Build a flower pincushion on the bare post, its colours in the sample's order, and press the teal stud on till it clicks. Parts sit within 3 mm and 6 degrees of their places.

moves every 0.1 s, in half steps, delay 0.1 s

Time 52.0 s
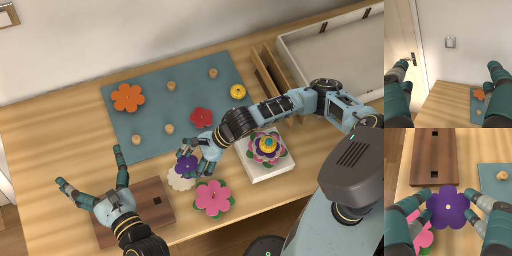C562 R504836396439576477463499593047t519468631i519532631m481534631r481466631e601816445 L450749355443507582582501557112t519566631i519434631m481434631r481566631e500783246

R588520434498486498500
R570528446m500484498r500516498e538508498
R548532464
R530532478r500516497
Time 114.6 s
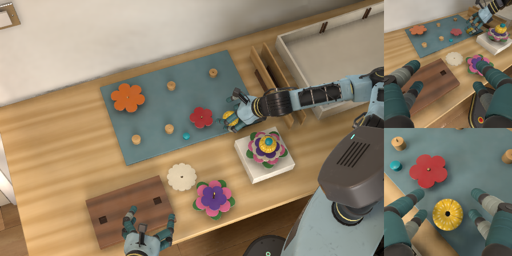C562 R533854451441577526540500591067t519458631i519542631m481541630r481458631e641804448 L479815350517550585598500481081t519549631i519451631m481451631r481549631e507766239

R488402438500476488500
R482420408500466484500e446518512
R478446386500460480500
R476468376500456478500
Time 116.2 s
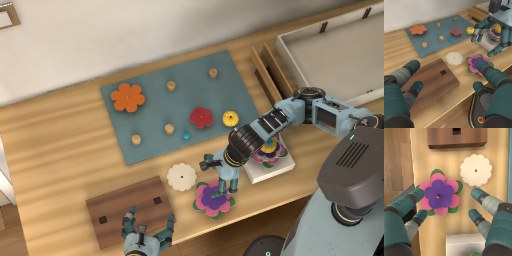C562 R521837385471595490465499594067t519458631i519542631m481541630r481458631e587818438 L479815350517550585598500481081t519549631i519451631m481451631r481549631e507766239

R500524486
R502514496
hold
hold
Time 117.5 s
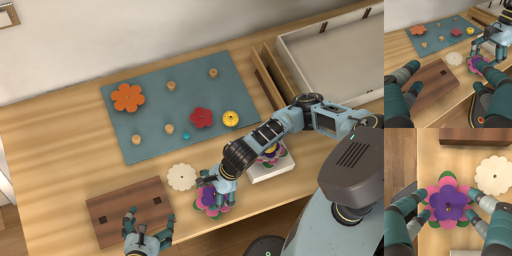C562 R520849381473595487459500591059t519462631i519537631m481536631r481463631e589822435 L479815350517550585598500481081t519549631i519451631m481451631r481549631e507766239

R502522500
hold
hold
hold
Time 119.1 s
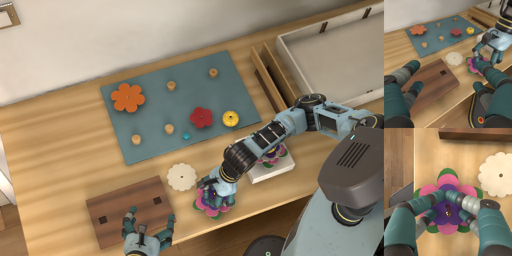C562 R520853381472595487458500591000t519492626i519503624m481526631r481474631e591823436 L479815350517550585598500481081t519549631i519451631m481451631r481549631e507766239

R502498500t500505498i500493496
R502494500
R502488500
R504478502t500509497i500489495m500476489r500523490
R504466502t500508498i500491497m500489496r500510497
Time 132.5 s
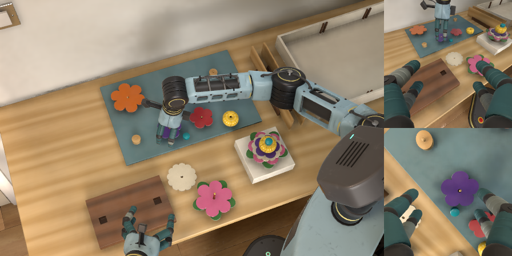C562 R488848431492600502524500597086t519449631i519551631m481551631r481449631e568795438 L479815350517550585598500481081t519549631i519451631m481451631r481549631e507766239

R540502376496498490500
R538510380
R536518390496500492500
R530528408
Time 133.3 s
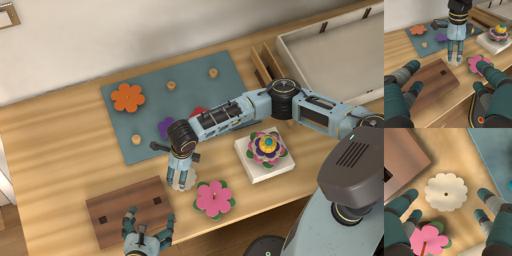C562 R497854401499600501524500597086t519449631i519551631m481551631r481449631e567801434 L479815350517550585598500481081t519549631i519451631m481451631r481549631e507766239

hold
hold
R502500500
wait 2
R502512502
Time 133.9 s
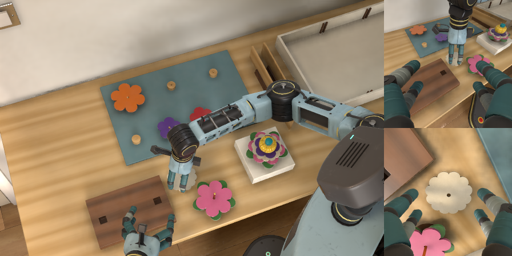C562 R497856400499600500524500597086t519449631i519551631m481551631r481449631e567803433 L479815350517550585598500481081t519549631i519451631m481451631r481549631e507766239

R504524502
R504534502
R504534502
R504530500
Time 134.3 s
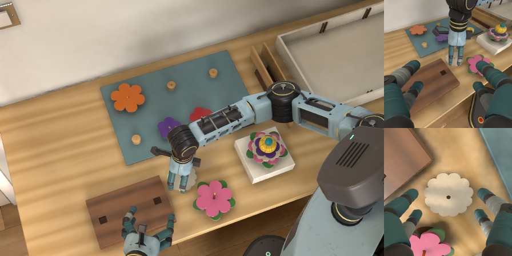C562 R497859400499600500524500597086t519449631i519551631m481551631r481449631e567804432 L479815350517550585598500481081t519549631i519451631m481451631r481549631e507766239

R504522500
R502514500
hold
hold
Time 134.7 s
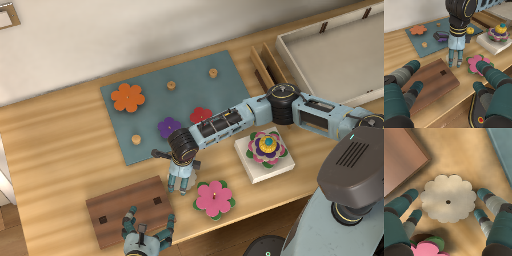C562 R497863400499600500524500597086t519449631i519551631m481551631r481449631e568806432 L479815350517550585598500481081t519549631i519451631m481451631r481549631e507766239

hold
hold
Rt500505500i500495500m500495500r500505500
R504500500
Rt500505500i500495500m500495500r500505500
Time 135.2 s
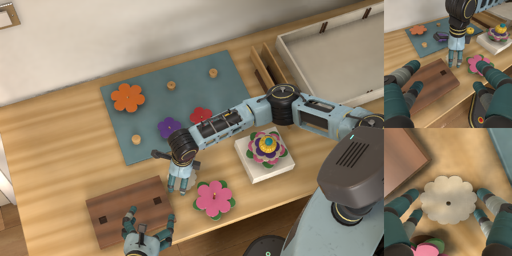C562 R497864400499600500524500597082t519451631i519549631m481549631r481451631e568806432 L479815350517550585598500481081t519549631i519451631m481451631r481549631e507766239

Rt500505500i500495500m500499500r500501500
Rt500501500i500499500m500498500r500502500
R504502502t500506500i500490500m500489500r500510500
hold
R504504502t500507500r500510500
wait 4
R502504500
hold
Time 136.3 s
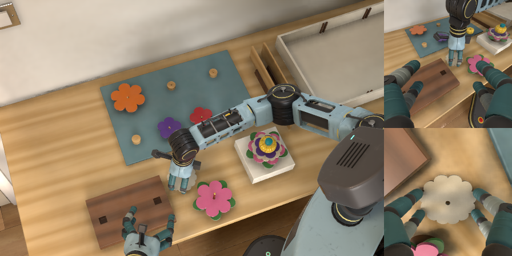C562 R497864400499600500524500597072t519456631i519544631m481546631r481454631e568806432 L479815350517550585598500481081t519549631i519451631m481451631r481549631e507766239

hold
R502500500
hold
Rt500507500i500489500m500488500r500512500
Rt500508500i500488500m500487500r500513500
R504502502t500509499i500487499m500486499r500514499
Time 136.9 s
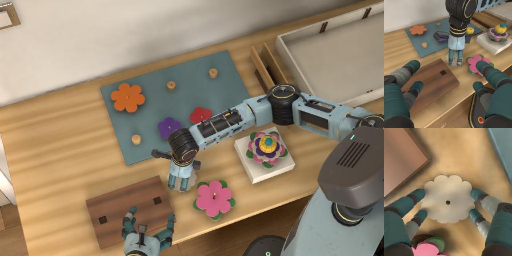C562 R497863400499600500524500597063t519460631i519540631m481540631r481460631e568806432 L479815350517550585598500481081t519549631i519451631m481451631r481549631e507766239

Rt500509499i500486499m500486499r500514499
Rt500510500i500485499m500485499r500516499
Rt500511499i500483498m500483498r500517498
Rt500512499i500482498m500482498r500519498
Rt500513499i500480498m500480498r500520498
Rt500514498i500479497m500479497r500522497
Rt500515498i500477496m500477497r500523497
Rt500516498i500476496m500476496r500524496
R502498500t500517498i500475496m500475496r500526496
R502494500t500518497i500473495m500473495r500527495
R502484500t500519497i500472494m500472495r500529495
R504474500t500520497i500470494m500470494r500530494
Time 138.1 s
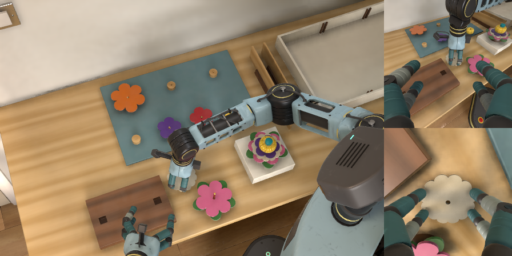C562 R497863400499600500524500597062t519461631i519539631m481540631r481460631e568806432 L479815350517550585598500481081t519549631i519451631m481451631r481549631e507766239

R504466500t499521496i500469493m500469493r500531493
R504464500t499522496i500468493m500468493r500532493
R502466500i500466492m500466492r500534492
R502470502t500523495i500465491m500465491r500535491
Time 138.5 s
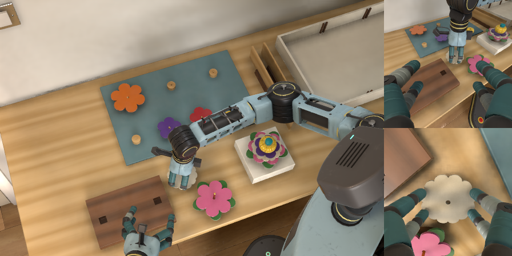C562 R498858400499600500524500597062t519461631i519540631m481540631r481460631e568804433 L479815350517550585598500481081t519549631i519451631m481451631r481549631e507766239

R502480502t500524495i500464490m500464491r500536491
R502488500t499525495i500462490m500462490r500538490
hold
hold
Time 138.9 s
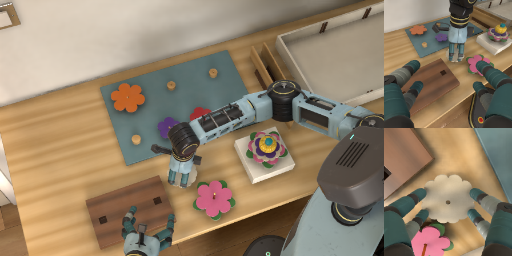C562 R497855400499600500524500597062t519461631i519539631m481540631r481460631e567803433 L479815350517550585598500481081t519549631i519451631m481451631r481549631e507766239

hold
R502478500500494500500
R504454498500488500500
R516428486500476500500
R532418474500466500500
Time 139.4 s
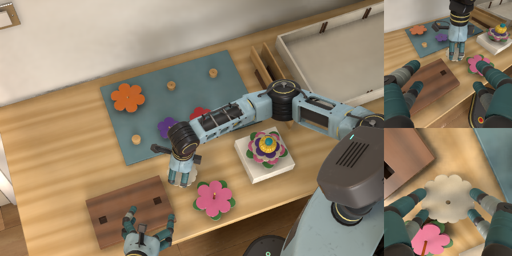C562 R497852400499600500521500598062t519461631i519540631m481540631r481460631e567802433 L479815350517550585598500481081t519549631i519451631m481451631r481549631e507766239

R556428456500456500500e506480518
R574448444500452500500e512488520
R588472432500450498500e514486522
R594490430500454498500e514488520
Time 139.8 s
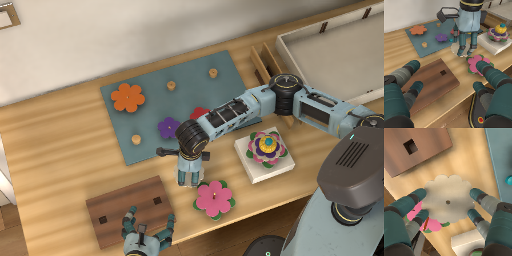C562 R504841394498600500501500600062t519461631i519540631m481540631r481460631e568799436 L479815350517550585598500481081t519549631i519451631m481451631r481549631e507766239

R590506436500462498500e512494514
R578516446500472498500e512504510
R558524462
R536524476
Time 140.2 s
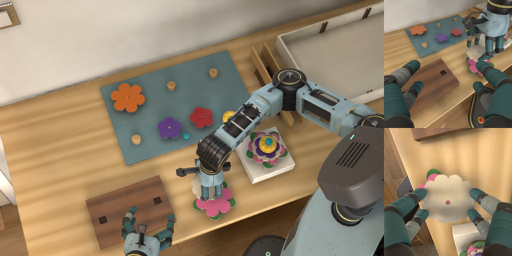C562 R517841384498600501479499598062t519461631i519540631m481540631r481460631e570798439 L479815350517550585598500481081t519549631i519451631m481451631r481549631e507766239

R520518488
hold
R506504498
hold
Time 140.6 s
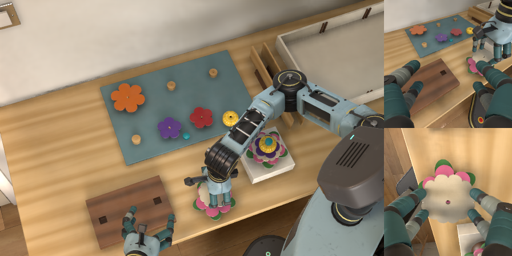C562 R521844381498600500476499597062t519461631i519540631m481540631r481460631e571800439 L479815350517550585598500481081t519549631i519451631m481451631r481549631e507766239

hold
hold
R504502502
R504504502
R504508502
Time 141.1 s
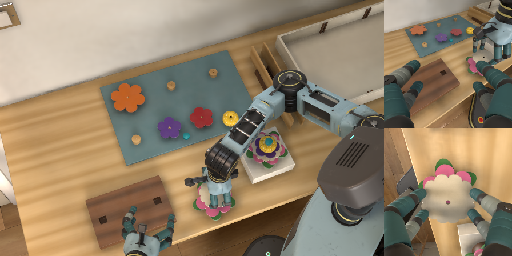C562 R522844381499600500476499597062t519461631i519540631m481540631r481460631e571800439 L479815350517550585598500481081t519549631i519451631m481451631r481549631e507766239

R502512500
R502516500
R502516500
R502520500
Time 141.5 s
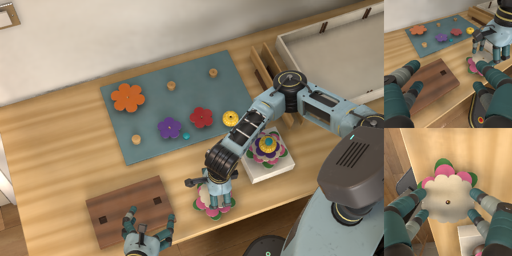C562 R522846381499600500476499597062t519461631i519540631m481540631r481460631e571800439 L479815350517550585598500481081t519549631i519451631m481451631r481549631e507766239

R502524502
R504532502
R504536502
R504534500
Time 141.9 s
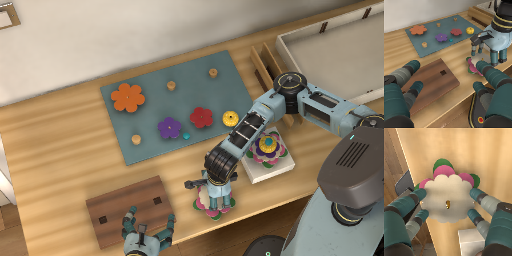C562 R522850381499600500476499597062t519461631i519540631m481540631r481460631e572802439 L479815350517550585598500481081t519549631i519451631m481451631r481549631e507766239

R502528500
hold
R502508500
hold
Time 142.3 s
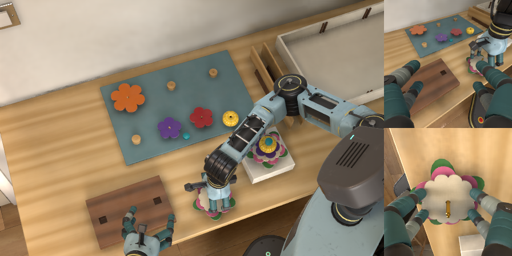C562 R522855381499600500476499597062t519461631i519540631m481540631r481460631e573804438 L479815350517550585598500481081t519549631i519451631m481451631r481549631e507766239

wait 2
Rt499523496i500465492m500465492r500535492
Rt499508500i500484499m500484499r500516499
Rt499491501i500506501m500506501r500494501
Rt499485500i500514500m500514500r500486500
Rt500483499i500517499m500517499r500484499
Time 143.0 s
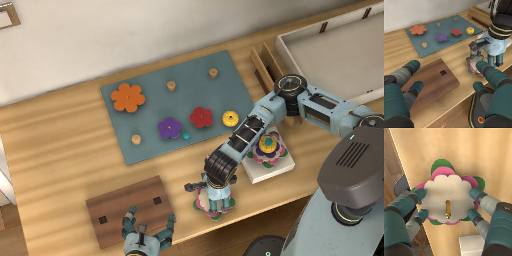C562 R522855381499600500476499597066t519458632i519540632m481540632r481459632e573804438 L479815350517550585598500481081t519549631i519451631m481451631r481549631e507766239

Rt500491500i500512499m500514499r500484499
Ri500505499m500505499r500494499
Rt500501500r500499500
Rm500499500r500502500
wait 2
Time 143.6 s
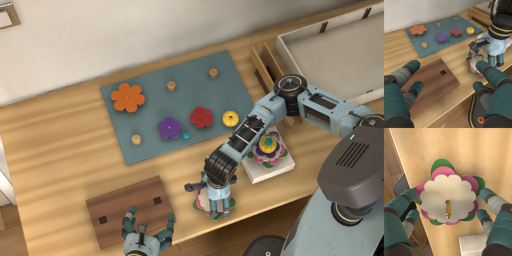C562 R522855381499600500476499597092t519446631i519554631m481555631r481445631e573804438 L479815350517550585598500481081t519549631i519451631m481451631r481549631e507766239

hold
R502480500t500506500i500494500m500494500r500506500
R502458502
R496430512500502502500t500505500i500494500m500494500r500506500
R486416528500504506500t500503501i500495501m500495501r500505501
R470426556500510514500t500509501i500487501m500487501r500513501e512462530
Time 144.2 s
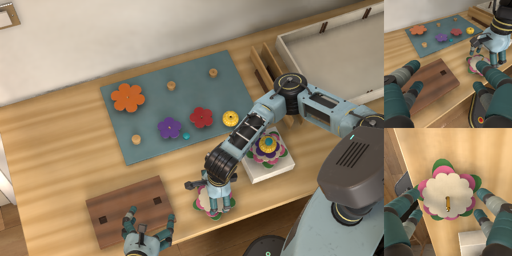C562 R521850382498600500476499597081t519452631i519549631m481549631r481451631e573802439 L479815350517550585598500481081t519549631i519451631m481451631r481549631e507766239

R452446584500514524500t500501500i500499500m500499500r500501500e530466540
R442470602500520532500
R440486610500524536500
R442496608500526540500t500498500
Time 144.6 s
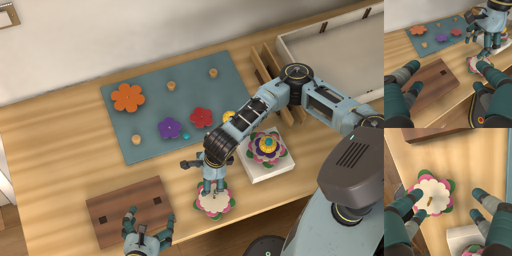C562 R515840392488599500482498598073t519455631i519544631m481545631r481455631e576797444 L479815350517550585598500481081t519549631i519451631m481451631r481549631e507766239

R444502606500528542500
R446502602500528542500
R448504602500528542500
R446506604500528542500e552506520
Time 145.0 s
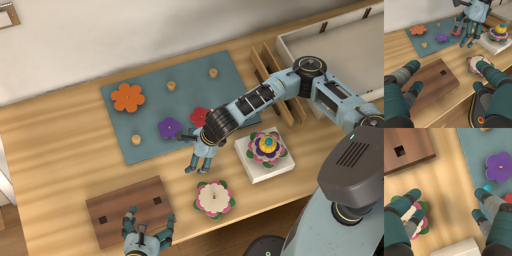C562 R505840409468595503498496600078t519453631i519547631m481547631r481453631e585798450 L479815350517550585598500481081t519549631i519451631m481451631r481549631e507766239

R444510606500528544500
R444514604502526540500
R446520600502524536500
R452528588500518530500
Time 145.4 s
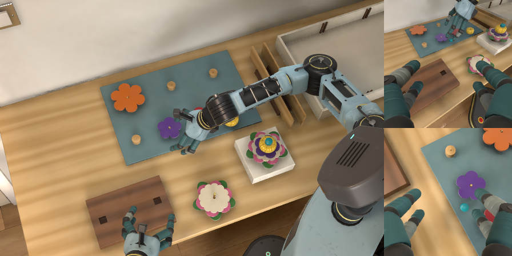C562 R495841425449586509513498599078t519453631i519547631m481547631r481453631e593799452 L479815350517550585598500481081t519549631i519451631m481451631r481549631e507766239

R462534574500514522500
R474538552500508514500
R486536530502504508500
R494526514
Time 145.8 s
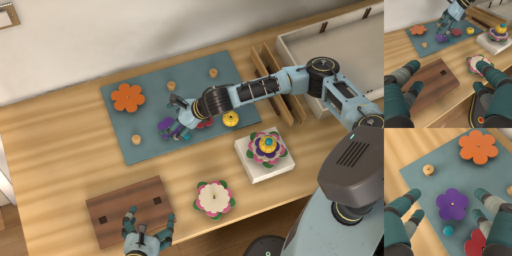C562 R488845438440579513522500598078t519453631i519547631m481547631r481453631e595802452 L479815350516550585598500481081t519549631i519451631m481451631r481549631e507766239

hold
hold
R502502500
hold
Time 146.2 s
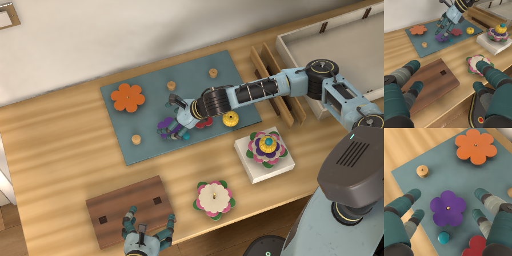C562 R487849440438577515523500597078t519453631i519547631m481547631r481453631e595803451 L479815350517550585598500481081t519549631i519451631m481451631r481549631e507766239

hold
R502514500
R502528498e500504498
R502540498
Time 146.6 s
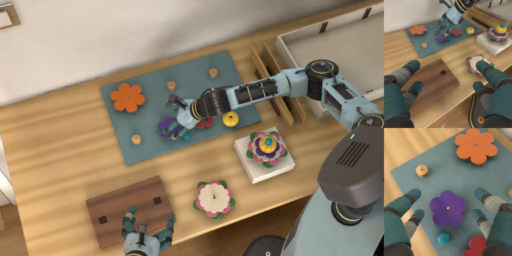C562 R487850440438577515523500597078t519453631i519547631m481547631r481453631e595804451 L479815350517550585598500481081t519549631i519451631m481451631r481549631e507766239

R502540500
R502534500
R504524500
R504514500
